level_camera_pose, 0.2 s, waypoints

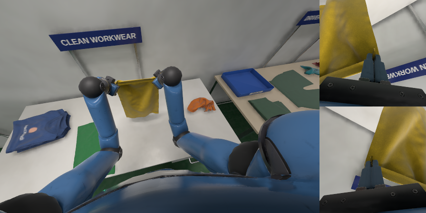R -11 439 491, -25 69 68, -67 38 -63, 4. L -247 438 443, -5 69 72, -87 -38 31, 6. Base. Head -12 55. Camera 1751, 0 82 57, 100 0 0
R497610373475569568433538437004 L438610361495569572413462531006 B500500500 E500500

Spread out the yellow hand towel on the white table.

R498610373475569568433538437000 L438610361495569572413462531007 B502539499
